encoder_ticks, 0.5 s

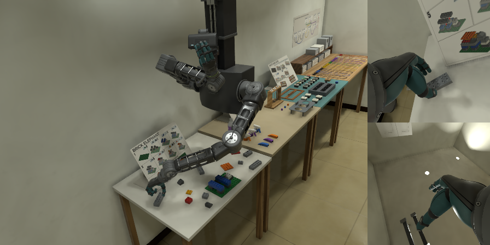R joints 127 -7 -97 93 -25 -96 -31, 396 159 1603, 11 -41 91, 63 73 25, 96, tips 15 -12 123, 21 106 124, 4 106 125, -13 107 122. L joints 57 9 -74 52 77 -44 -31, 621 -36 816, -1 -1 -100, -46 89 0, 52, tips 15 -13 124, 23 -81 126, 6 -80 125, -10 -40 66. Torso joints 402. Base. Camera 1350 999 1862, -62 -64 -44, -68 73 -11
3487,1967,942,3111,1764,954,1692,96,15,-12,123,21,106,124,4,106,125,-13,107,122,2693,2152,1206,2638,2922,1550,1699,52,15,-13,124,23,-81,126,6,-80,125,-10,-40,66,402,0,0,2048

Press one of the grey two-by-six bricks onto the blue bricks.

3487,1967,942,3111,1764,954,1692,96,15,-12,123,21,106,124,4,106,125,-13,107,122,2691,2155,1204,2641,2918,1554,1701,52,15,-13,124,23,-81,126,6,-80,125,-10,-40,66,402,0,0,2048
